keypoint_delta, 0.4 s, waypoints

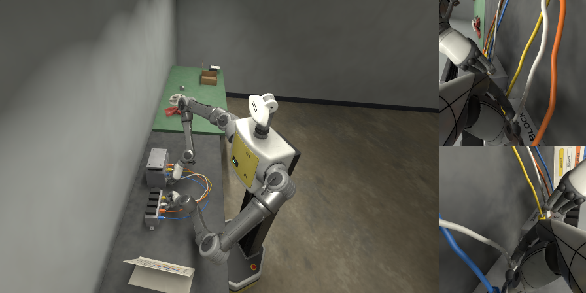R -229 1194 997, -69 70 18, 1 26 -97, 3, tips 18 39 122, 19 66 123, 7 48 68, -11 46 60. L -211 1195 795, -72 69 -10, 7 -7 -100, 2, tips 17 -38 123, 19 -64 124, 7 -49 67, -11 -47 60. Base. Camera 2108, 7 65 75, 99 -10 0

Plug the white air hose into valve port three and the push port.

R499496500500499505500501496t500497500i499503500m500500500r500500500 L502493501501499495500500504t499504500i499497500m500501501r500500500 B500500500
